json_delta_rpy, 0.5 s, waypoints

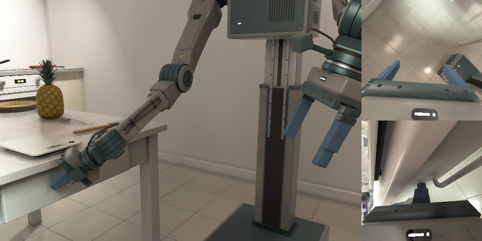R 743 -386 681, 41 -70 -59, -60 28 -75, 0. L 709 282 900, 13 -35 -93, -80 -59 11, 110. Camera 1243 394 1047, -81 -55 -21, -56 83 -1

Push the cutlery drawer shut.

{"right": {"position": {"x": -14.0, "y": 80.4, "z": 19.3}, "rotation": {"roll": -0.1, "pitch": 0.1, "yaw": -0.2}, "grip": 0.36}, "left": {"position": {"x": 0.0, "y": -1.5, "z": 0.5}, "rotation": {"roll": 0.1, "pitch": -0.1, "yaw": 0.0}}}
